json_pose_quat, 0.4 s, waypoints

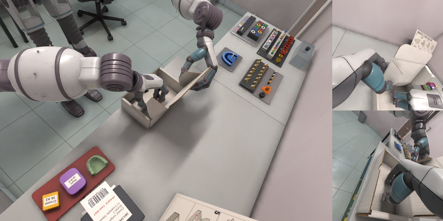R 729 -119 875, 22 -2 -98, 24 97 4, 35, tips 20 30 153, 30 86 154, 6 86 154. L 804 -8 972, -16 -83 -53, -98 5 20, 28, tips 21 -34 152, 29 -82 154, 6 -84 153. Base. Camera 926 -480 1498, -18 50 -85, 80 58 18
{"right": {"position": [0.729, -0.119, 0.875], "rotation": [0.110, 0.122, 0.986, 0.006], "gripper": 0.035, "thumb": [0.020, 0.030, 0.153], "index": [0.030, 0.086, 0.154], "middle": [0.006, 0.086, 0.154]}, "left": {"position": [0.804, -0.008, 0.972], "rotation": [0.406, 0.636, -0.602, 0.262], "gripper": 0.028, "thumb": [0.021, -0.034, 0.152], "index": [0.029, -0.082, 0.154], "middle": [0.006, -0.084, 0.153]}, "base": [0.000, 0.000, 0.000]}

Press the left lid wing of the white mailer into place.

{"right": {"position": [0.730, -0.120, 0.863], "rotation": [0.108, 0.121, 0.987, 0.011], "gripper": 0.037, "thumb": [0.024, 0.029, 0.154], "index": [0.031, 0.087, 0.155]}, "left": {"position": [0.806, -0.015, 0.972], "rotation": [0.404, 0.647, -0.585, 0.275], "gripper": 0.023, "thumb": [0.022, -0.037, 0.152], "index": [0.030, -0.078, 0.153], "middle": [0.006, -0.082, 0.153]}}
